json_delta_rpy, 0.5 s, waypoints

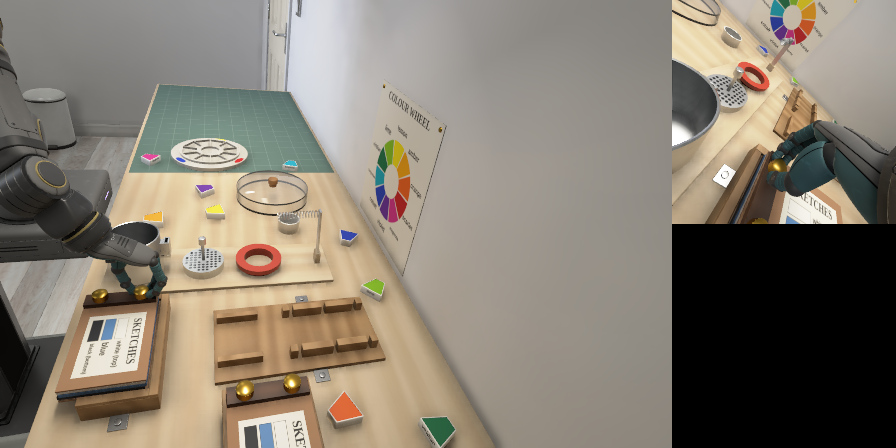R 319 -347 874, -1 1 -100, 99 -17 -1, 13, tips 12 25 104, 20 50 105, 5 53 105. Base. Camera 437 -879 1350, 29 79 -54, 95 -27 13

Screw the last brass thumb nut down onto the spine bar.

{"arm": {"position": {"x": -3.0, "y": -0.1, "z": 0.5}, "rotation": {"roll": -0.6, "pitch": -0.1, "yaw": -46.6}, "grip": 0.00, "thumb": {"thumb_x": 1.4, "thumb_y": 14.7, "thumb_z": -4.9}, "index": {"index_x": -1.2, "index_y": -6.3, "index_z": -2.0}, "middle": {"middle_x": -0.3, "middle_y": -7.8, "middle_z": -2.9}}}
